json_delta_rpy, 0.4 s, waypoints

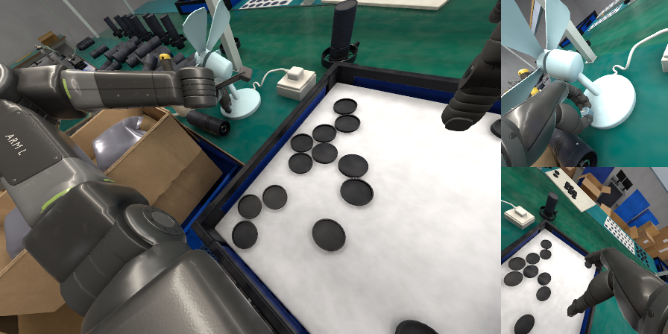R 435 39 278, 0 0 -100, 100 0 0, 96, tips 15 -12 123, 21 106 124, 4 106 125, -13 107 122, -28 104 102. L 475 501 38, 13 20 -97, -57 -79 -24, 13, tips 16 -33 124, 24 -60 125, 7 -62 125, -10 -43 56, -22 -42 51. Camera 253 62 374, 22 53 -82, 64 -71 -28

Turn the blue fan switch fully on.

{"right": {"position": {"x": -0.2, "y": -0.8, "z": -0.5}}, "left": {"position": {"x": -0.7, "y": 1.3, "z": 0.4}, "rotation": {"roll": 0.0, "pitch": -0.6, "yaw": -10.3}, "grip": 0.00, "thumb": {"thumb_x": 2.0, "thumb_y": -27.3, "thumb_z": -11.2}, "index": {"index_x": -2.7, "index_y": 12.2, "index_z": -4.7}, "middle": {"middle_x": -0.9, "middle_y": 15.3, "middle_z": -7.0}, "ring": {"ring_x": -0.5, "ring_y": 0.3, "ring_z": -0.3}, "little": {"little_x": 0.6, "little_y": 0.6, "little_z": 0.1}}}
